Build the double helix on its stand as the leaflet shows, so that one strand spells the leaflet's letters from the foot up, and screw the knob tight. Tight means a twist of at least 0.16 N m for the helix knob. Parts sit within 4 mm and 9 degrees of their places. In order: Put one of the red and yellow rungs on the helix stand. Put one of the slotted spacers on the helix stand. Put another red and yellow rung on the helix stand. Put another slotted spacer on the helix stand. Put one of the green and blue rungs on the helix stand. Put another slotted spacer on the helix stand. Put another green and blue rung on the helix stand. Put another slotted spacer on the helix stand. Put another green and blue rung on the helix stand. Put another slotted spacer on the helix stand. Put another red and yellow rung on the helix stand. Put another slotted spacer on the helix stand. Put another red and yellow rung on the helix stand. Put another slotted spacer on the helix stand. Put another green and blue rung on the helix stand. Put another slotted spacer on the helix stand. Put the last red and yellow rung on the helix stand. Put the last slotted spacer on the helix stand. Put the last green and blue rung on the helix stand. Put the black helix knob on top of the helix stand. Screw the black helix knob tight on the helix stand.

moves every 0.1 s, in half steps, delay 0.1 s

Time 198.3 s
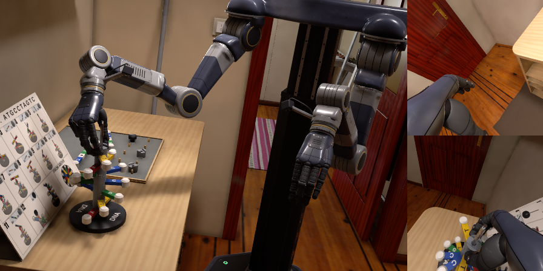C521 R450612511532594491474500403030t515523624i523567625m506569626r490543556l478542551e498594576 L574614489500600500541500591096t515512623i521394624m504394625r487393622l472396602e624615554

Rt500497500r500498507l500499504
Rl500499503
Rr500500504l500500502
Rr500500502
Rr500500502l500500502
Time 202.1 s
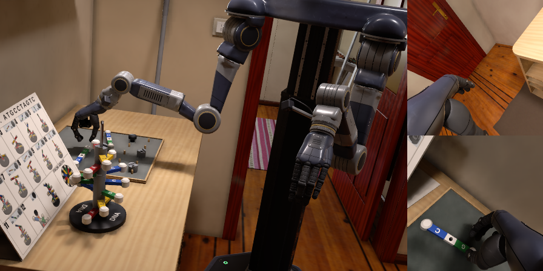C521 R418646604500600500400500506023t515528625i524566626m506566625r490540566l479539560e519614602 L574614489500600500541500591096t515512623i521394624m504394625r487393622l472396602e624615554

R500538500500498500500
R502530501
R502522501
R503518500
hold
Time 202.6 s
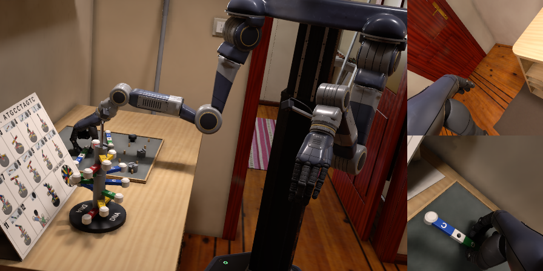C521 R417656604501600500400501505023t515528625i524566626m506566625r490540566l479539560e520615603 L574614489500600500541500591096t515512623i521394624m504394625r487393622l472396602e624615554

hold
R502498501
Rt500507500i500494500m500495500
hold
Ri500494500m500495500
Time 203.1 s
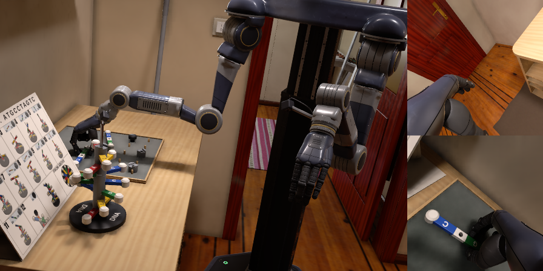C521 R417658604500600500400500505018t515531625i524563626m506564625r490540566l479539560e521615603 L574614489500600500541500591096t515512623i521394624m504394625r487393622l472396602e624615554

Rt500501500i500495500m500495500
Rt500507498i499496499m500498499
Rt501517494i499492497m500494497r500500497l500500498
Rt503527489i498489495m499491495
Rt503527489i498487495m499489495r500500497l501500497
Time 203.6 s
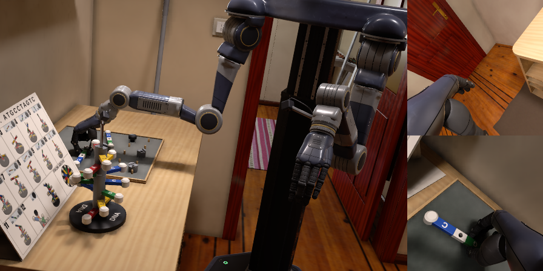C521 R417658604500600500400500505011t515534625i524560626m506561625r490540565l479539559e521615603 L574614489500600500541500591096t515512623i521394624m504394625r487393622l472396602e624615554

Rm499488494r500500497l501500497
Ri497486495r500500497
Rr500500497l500500498
Rr500500497l500500498
hold
R502486501t504525490r500501497l500501498
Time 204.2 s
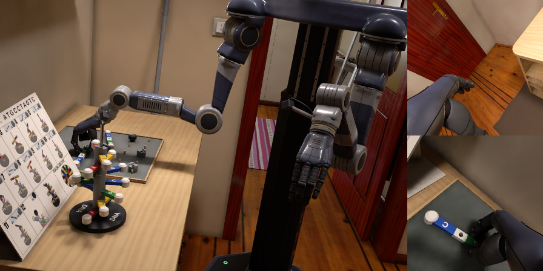C521 R417658604500600500400500505010t515535624i523560626m506560625r490540560l479539555e521615603 L574614489500600500541500591096t515512623i521394624m504394625r487393622l472396602e624615554

R503464500
R506438490499498502500
R513416475500496500500r499501498l500501498
R523408457500486500500
R532412433500474500500
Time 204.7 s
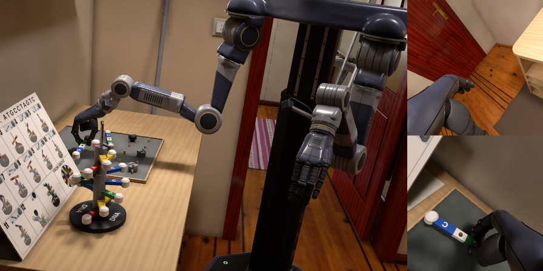C521 R418645601500600500400500503010t515535624i523560626m506560625r490541557l479541552e520615602 L574614489500600500541500591096t515512623i521394624m504394625r487393622l472396602e624615554

R538416420500464500500r500502499l500501500
R540418418498460499500
R540418418500460497500
R539418416501458498500
R539418416500458500500
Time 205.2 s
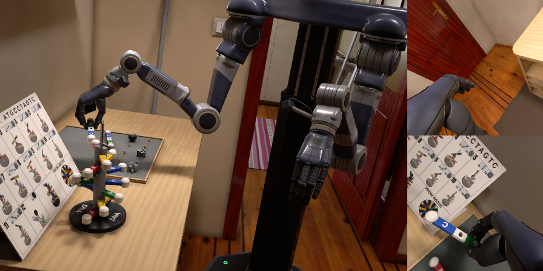C521 R428622580500600500404500472010t515535624i523560626m506560625r490543556l478542551e516613599 L574614489500600500541500591096t515512623i521394624m504394625r487393622l472396602e624615554

R540418418498458499500
R541418417498458499500
R540418418500458500500
R536422413500458500500
R531430406498460499500
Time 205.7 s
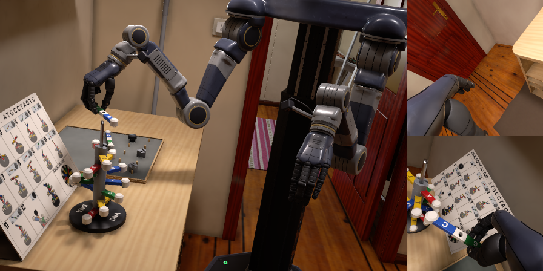C521 R438600557499600500423500436010t515535624i523560626m506560625r490543556l478542551e505606589 L574614489500600500541500591096t515512623i521394624m504394625r487393622l472396602e624615554

R525444398498462499500
R514460389500466500500
R504478389500478500500
R496494395498490499500
R492502413
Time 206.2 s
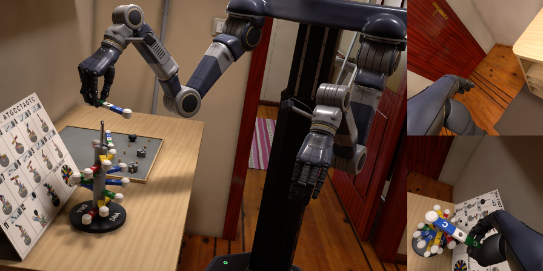C521 R443587527500600501448501415010t515535624i523560626m506560625r490543556l478542551e497593576 L574614489500600500541500591096t515512623i521394624m504394625r487393622l472396602e624615554

R493506437
R494506464
R497502487
hold
R502498501499500502500
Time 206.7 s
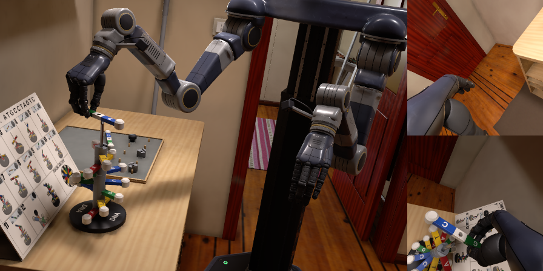C521 R441588512501600501449501414010t515535624i523560626m506560625r490543556l478542551e496588570 L574614489500600500541500591096t515512623i521394624m504394625r487393622l472396602e624615554

hold
R503500505497500500500
R507500514494500498500
R509502518493500496500
R509504518494500498500
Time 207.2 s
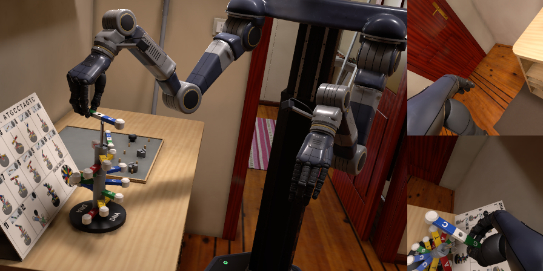C521 R441588513501600498449499414010t515535624i523560626m506560625r490543556l478542551e497589571 L574614489500600500541500591096t515512623i521394624m504394625r487393622l472396602e624615554

R507506514496500499500
R505508509
R505508504
R502508501
R503508500
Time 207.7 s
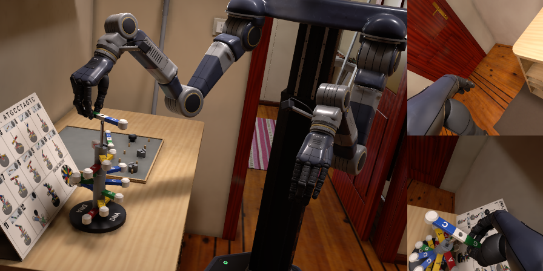C521 R443590515502600495449496414010t515535624i523560626m506560625r490543556l478542551e499593573 L574614489500600500541500591096t515512623i521394624m504394625r487393622l472396602e624615554

R503510500
R504510501
R505506504
R502502504
R500500500
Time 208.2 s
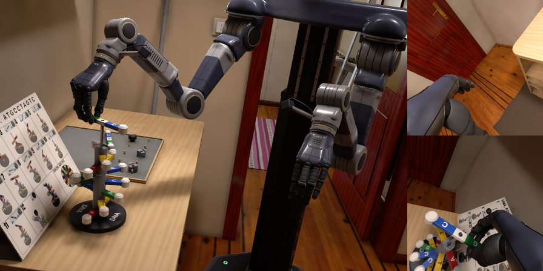C521 R443593515502600495449497414010t515535624i523560626m506560625r490543556l478542551e500594574 L574614489500600500541500591096t515512623i521394624m504394625r487393622l472396602e624615554

R500500500
R502498504
hold
R503500503t502525490m500489496
R503500500
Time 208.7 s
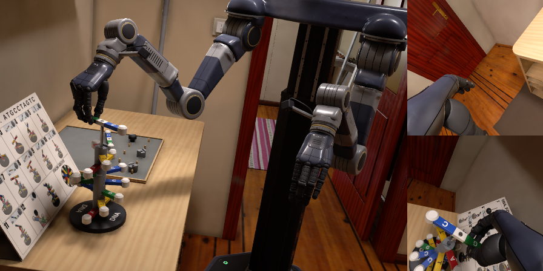C521 R443594516502600495449497414010t515535624i523560626m506560625r490543556l478542551e500594574 L574614489500600500541500591096t515512623i521394624m504394625r487393622l472396602e624615554

hold
hold
hold
hold
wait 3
R503516503500502500500
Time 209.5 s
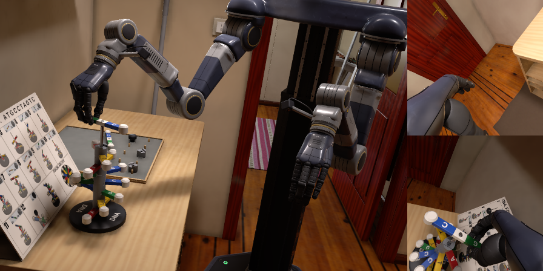C521 R443594515502600495449497414010t515535624i523560626m507560625r490543556l478542551e500594574 L574614489500600500541500591096t515512623i521394624m504394625r487393622l472396602e624615554

R505534504
R505542504500502500500
R503542503500502500500
R503536503500502500500
R503526503
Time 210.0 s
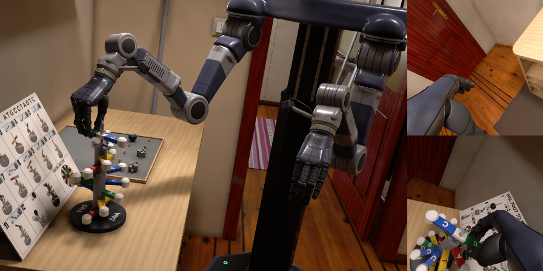C521 R443604516502600495447497415010t515535624i523560626m507560625r490543556l478542551e503599577 L574614489500600500541500591096t515512623i521394624m504394625r487393622l472396602e624615554

R503520503
R502516501
R502508501t503525490i498485494m499488494
R503502503t502519493i499489496m499491496
Rt501507498i499496499m499497499
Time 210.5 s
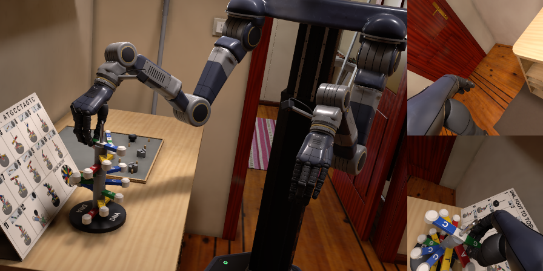C521 R443609516502600495447497415010t515535624i524560626m507560625r490543556l478542551e505601579 L574614489500600500541500591096t515512623i521394624m504394625r487393622l472396602e624615554

Rt500499500i499501500m500501500
Rt500498500i499502500m500502500
Rt500497500i500503500m501504500
Rt500496500i500504500m500504500
Rt500493500i500507500m500507500r500498504l501498503
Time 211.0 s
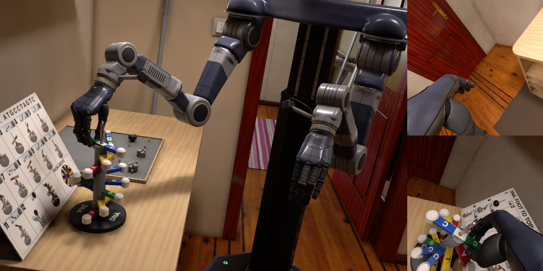C521 R443609516502600495447497415017t515532625i523563626m507563625r490543556l478542551e505601579 L574614489500600500541500591096t515512623i521394624m504394625r487393622l472396602e624615554

Ri500505500m499504500r500499504l500499503
Rr500498507l501498505
Rl500499503
Rr500500504l500500502
Rr500500502l500500502
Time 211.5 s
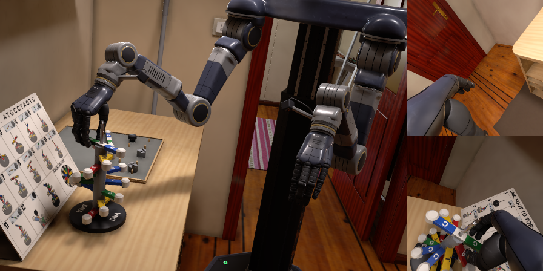C521 R443609516502600495447497415028t515525625i523569626m506568626r490541562l478540556e505601579 L574614489500600500541500591096t515512623i521394624m504394625r487393622l472396602e624615554

Rr500500502
hold
Rr500500502l500500501
R500494503l500500501
R496482505
R491468511500502500500
R482458531498504499500
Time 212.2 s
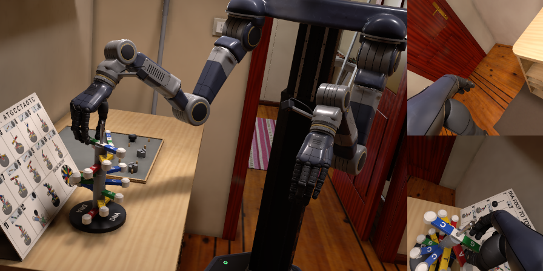C521 R442606516502600495447497415028t515525625i523569626m506568626r490541566l478540559e505600579 L574614489500600500541500591096t515512623i521394624m504394625r487393622l472396602e624615554

R475454552498508499500t500499500m500501500l501499501
R474470572498526496500
R480492583495546493500i500501500m500502500
R501514579494556492500t500499500m500501500
R522530568494558492500t500499500i500502500m500501500
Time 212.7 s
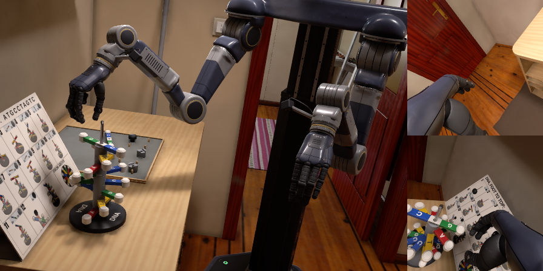C521 R436600534504599490426497432030t515524625i523569626m506570626r490541566l479539560e502600581 L574614489500600500541500591096t515512623i521394624m504394625r487393622l472396602e624615554

R532538558494558495500
R536542556494558495500t500498500m500501500
R536544556491558495500
R538544555490558497500t500498500i500501500m500502500
R538542555491558498500
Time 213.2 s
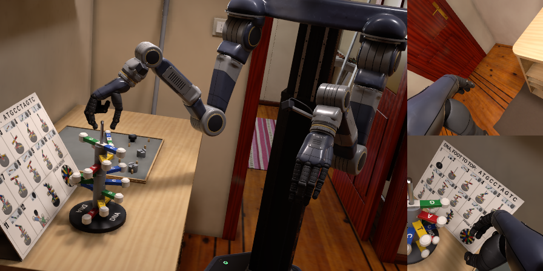C521 R445611550501598480402498483033t515523625i523571626m506571626r490541566l479539560e519612591 L574614489500600500541500591096t515512623i521394624m504394625r487393622l472396602e624615554

R538542555491560498500t500499500i500502500
R538542555490560499500t500499500
R538542555492558501500t500498500m500501500
R538544555490558502500
R539544553490558502500i500501500m500502500
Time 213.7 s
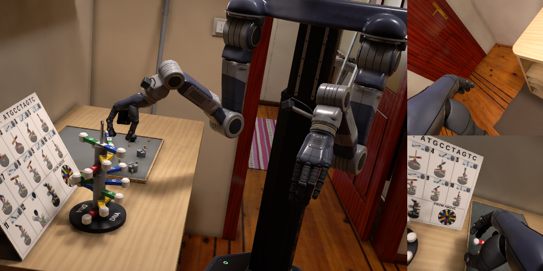C521 R453622563489596475406499534036t515521624i524573626m506572626r490541566l479539560e536617607 L574614489500600500541500591096t515512623i521394624m504394625r487393622l472396602e624615554

R539544553492558504500
R538544555492558506500t500499500
R538548560493546505500
R537550562496532502500
R526542553497518500500i500501499
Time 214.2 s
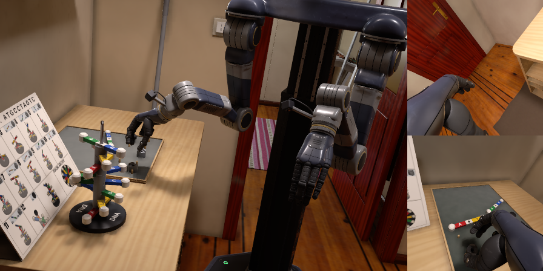C521 R464636581471593477438499578039t515520624i524574626m506574626r490541566l479539560e546617624 L574614489500600500541500591096t515512623i521394624m504394625r487393622l472396602e624615554

R516530537
R507514519
R503504505
hold
hold
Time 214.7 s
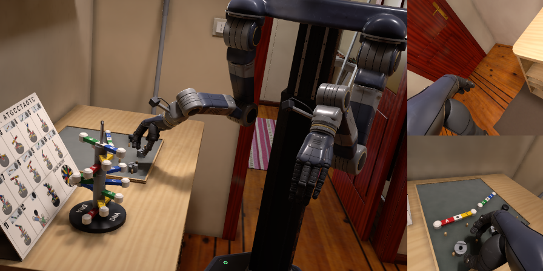C521 R467642587470593478442500581040t515519624i524575625m506574626r490541566l479539560e551614632 L574614489500600500541500591096t515512623i521394624m504394625r487393622l472396602e624615554

hold
hold
R499498502
R499500502
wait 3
R494512495
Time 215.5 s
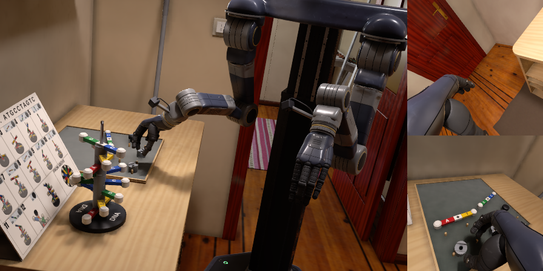C521 R467642587470593478442500581040t515519624i524575625m506574626r490541566l479539560e551614632 L574614489500600500541500591096t515512623i521394624m504394625r487393622l472396602e624615554

R485528490
R482540487
R485544490
R491538495
R497532497
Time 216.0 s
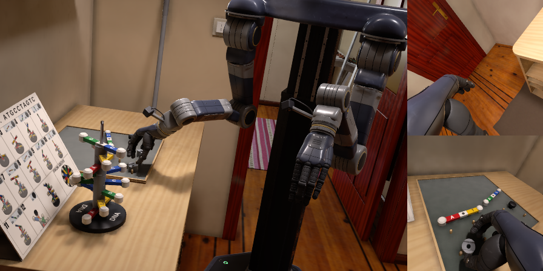C521 R463650585470593478442500581040t515519624i524575625m506574626r490541566l479539560e549615629 L574614489500600500541500591096t515512623i521394624m504394625r487393622l472396602e624615554

R500526500
R502518501
R502510501
R502502501
hold
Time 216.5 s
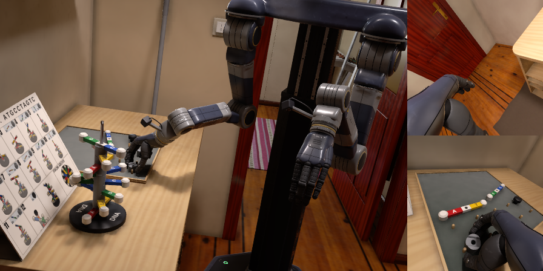C521 R463657584470593478442500581040t515519624i524575625m506574626r490541566l479539560e549615629 L574614489500600500541500591096t515512623i521394624m504394625r487393622l472396602e624615554

Rt500505500i500497500m500495500
Ri500496500m500494500
Rt500505500i500496500
Rt500505500i500496500m500494500
Rt500504500i500496500m500494500
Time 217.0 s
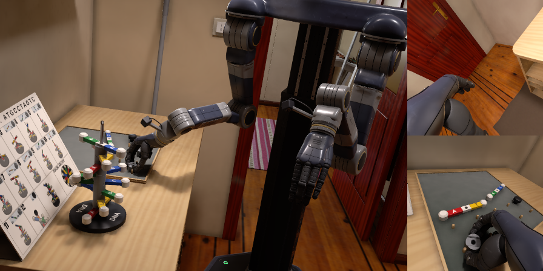C521 R463657584470593478442500581030t515524624i524571625m506569626r490541566l479539560e549615629 L574614489500600500541500591096t515512623i521394624m504394625r487393622l472396602e624615554

Rt500504500i500496500m500499499
Rt500499500i500496500m500500499
Ri500496500
Rt501505499i500499500m500496499
Rt501512497i500498499m500494498r500500498l500501498
Rt501513497i499497499m500493498r500500497l501500497
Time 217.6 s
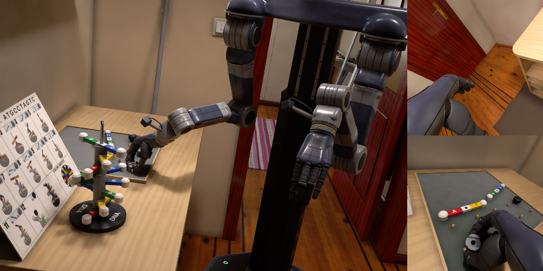C521 R463657584470593478442500581027t515525625i524566625m506568625r490541566l479539560e549615629 L574614489500600500541500591096t515512623i521394624m504394625r487393622l472396602e624615554

R502496501i499495498
R502478501r500500497l501500497
R501454498r500500497
R497430487500494500500l500500498
R492414475500484500500r500500497l500500498
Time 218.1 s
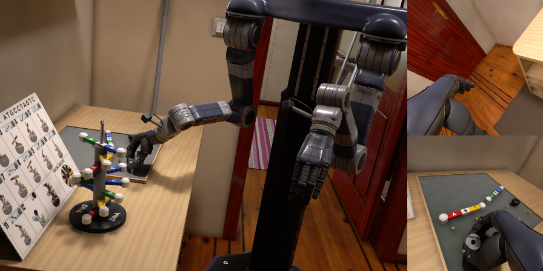C521 R463654584470593478442500581025t515527624i524567625m506567625r490540563l479539556e549615629 L574614489500600500541500591096t515512623i521394624m504394625r487393622l472396602e624615554

R488414461500466500500t500512497m500493498l500500498
R486424452500448500500r500500497l500501498
R484432447500440500500t501513497i499495499r500501497l500501498
R484436450499440502500t501514497i499494499m499492497
R486436452499440502500l500501499
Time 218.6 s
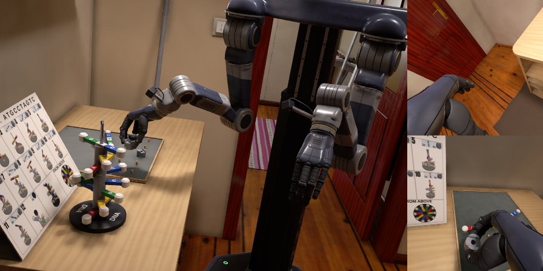C521 R459630572480593469416501554025t515527624i523566625m507567625r490540558l479540553e545617621 L574614489500600500541500591096t515512623i521394624m504394625r487393622l472396602e624615554

R484436450500438500500t501514496r499501499l500501499
R484436450502438501500
R485436449502438501500
R485438449500438500500r500501499
R484438447498440499500
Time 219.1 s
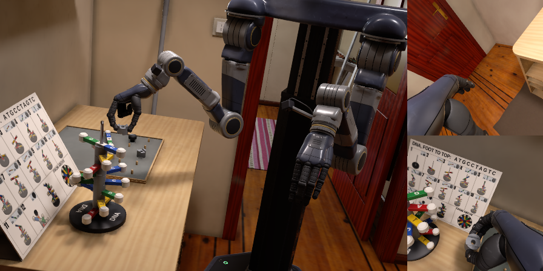C521 R455612557501593463400500498024t515527624i523567625m506566625r490542557l478541551e533617604 L574614489500600500541500591096t515512623i521394624m504394625r487393622l472396602e624615554

R483436449500440500500
R485434449499438502500
R485436446499438502500
R484438445499440502500
R483444436500440500500
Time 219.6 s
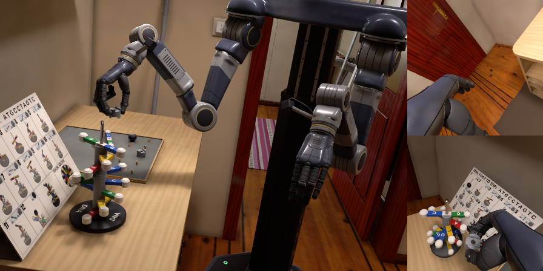C521 R451595542522593470418500442024t515527624i523567625m506566625r490542556l478541551e509606584 L574614489500600500541500591096t515512623i521394624m504394625r487393622l472396602e624615554

R482454425500444500500
R478470414499460502500t500514496
R479486412499478502500
R485498428
R491506451
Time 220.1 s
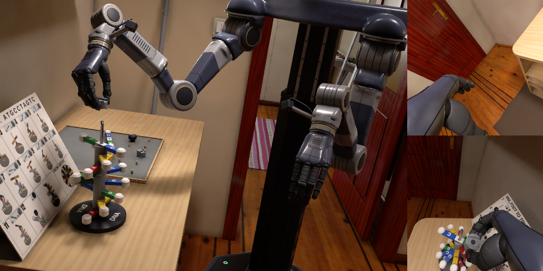C521 R446585523533593482450501413024t515528624i523567625m506566625r490542556l478541551e493588574 L574614489500600500541500591096t515512623i521394624m504394625r487393622l472396602e624615554

R496506476
hold
hold
hold
R515500494500500503500
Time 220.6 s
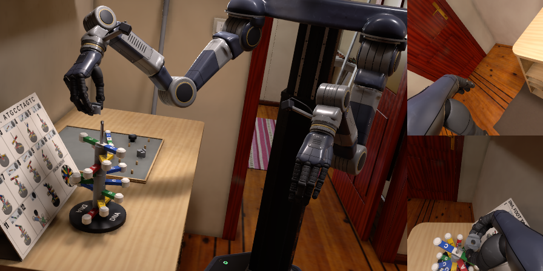C521 R444586514533593482451500413024t514528624i523567625m506566625r490542556l478541551e493586572 L574614489500600500541500591096t515512623i521394624m504394625r487393622l472396602e624615554

R526500491
R529502490502500504500
R525502492502500504500
R517504496
R510510498
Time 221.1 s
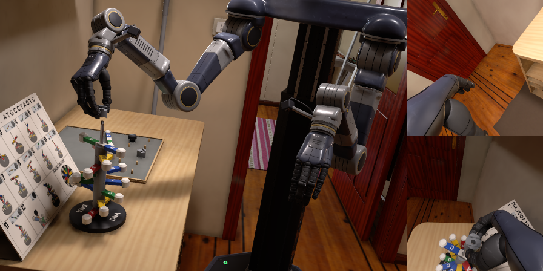C521 R448586512530594483451500413024t514528624i523567625m506566625r490542556l478541551e496588571 L574614489500600500541500591096t515512623i521394624m504394625r487393622l472396602e624615554

R506514499t500513497m500491497
R502516501
R502514501
R503512503
R503506503
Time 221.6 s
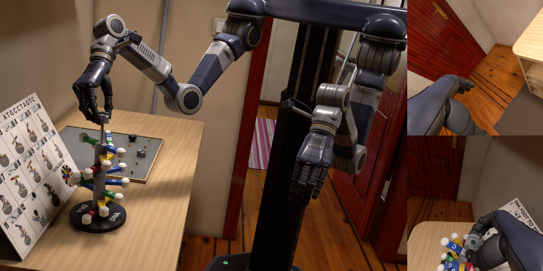C521 R450590511530594483451500413024t514527624i523566625m506566625r490542556l478541551e498591572 L574614489500600500541500591096t515512623i521394624m504394625r487393622l472396602e624615554

hold
hold
R502504501499492502500
R502514501499482502500
R500522500500474500500
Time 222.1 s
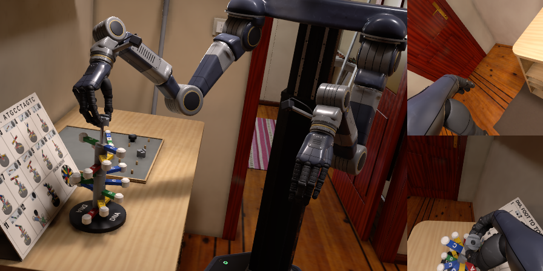C521 R450592511530594483454499411024t514527624i523566625m506566625r490542556l478541551e498591572 L574614489500600500541500591096t515512623i521394624m504394625r487393622l472396602e624615554

R501526498500468500500
R500530500500468500500
R502528501500470500500
R503524500500476500500
R502520501500486500500
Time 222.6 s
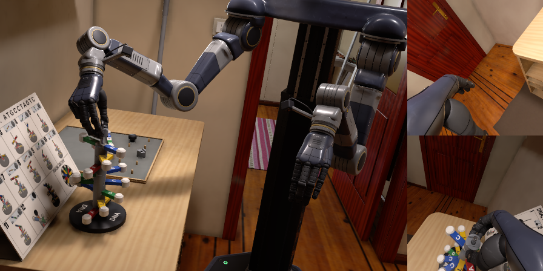C521 R449600511534594493480499402024t514527624i523566625m506566625r490542556l478541551e494588573 L574614489500600500541500591096t515512623i521394624m504394625r487393622l472396602e624615554

R502518501499494502500
R503516500
R503510503
R503502503t500511498i500496499m500494498
Rt500504499i500499499m500498499
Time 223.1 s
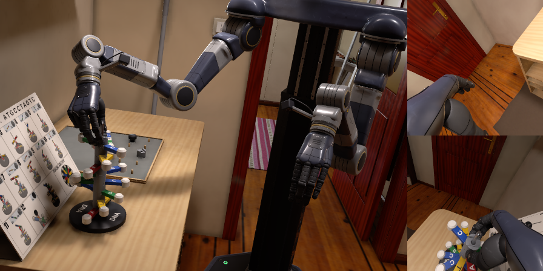C521 R449605511534594495487499401024t514527624i523566625m506566625r490542556l478541551e494589574 L574614489500600500541500591096t515512623i521394624m504394625r487393622l472396602e624615554

Rt500499500i500501500m500501500
Rt500498500i500502500m500502500
Rt500497500i500503500m500503500
Rt500496500i500504500m500504500
Rt500493500i500507500m500507500r500500503l500500503
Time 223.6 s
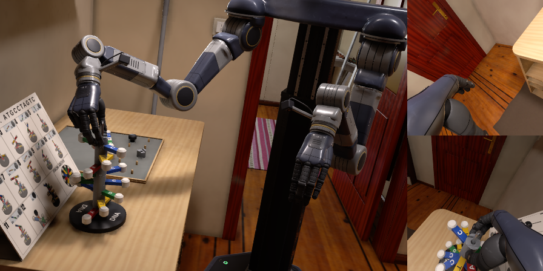C521 R449605511534594495487499401029t514525625i524568625m506568625r490542556l478541551e494589574 L574614489500600500541500591096t515512623i521394624m504394625r487393622l472396602e624615554

Rt501494500r500499504l500499503
Rt501496500r500498507l501498506
Rr500499504l500499504
Rr500501504l500500503
Rr500500502l500500502
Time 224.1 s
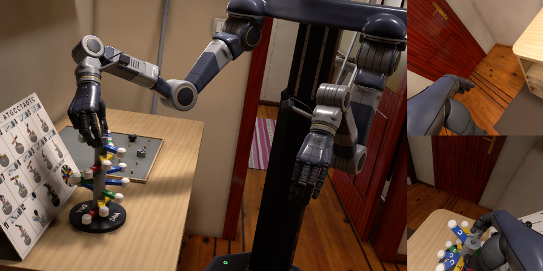C521 R449605511534594495487499401042t515518624i524575625m506575625r490541562l479540556e494589574 L574614489500600500541500591096t515512623i521394624m504394625r487393622l472396602e624615554

Rr500500502
hold
Rr500499501l501500501
Rr500499501
hold
Rr500500501
R504498501
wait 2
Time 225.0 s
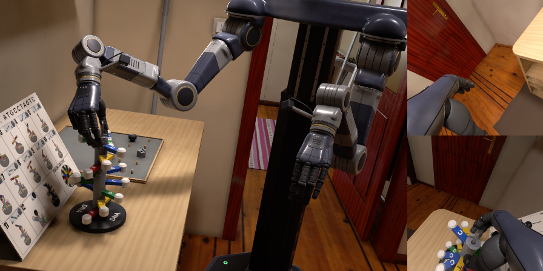C521 R449605511534594495487499401042t515518624i524575625m506575625r490540566l479540559e494589574 L574614489500600500541500591096t515512623i521394624m504394625r487393622l472396602e624615554

hold
R490484502
R475470505
R456460515
R440456528500502500500t500501500i500501500
R428464549500514503500t500505499i500498500m500498499r500500499
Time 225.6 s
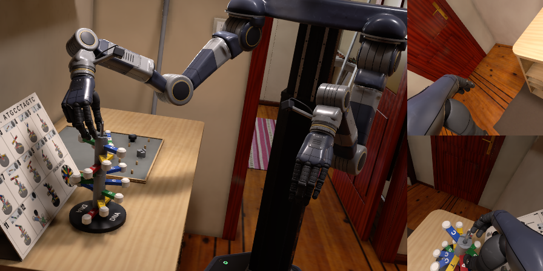C521 R444600513534594495487499401042t515518624i524575625m506575625r490540566l479540559e489583574 L574614489500600500541500591096t515512623i521394624m504394625r487393622l472396602e624615554

R427482572502528507500t500503500m500498500r500499500
R455508588502540510500t500504499i500498500r500500499
R486530595504548511500t500501500i500498500m501498500r500500501
R507546597507554511500t500502500i500499500r500501500
R519554599508556512500t500499500
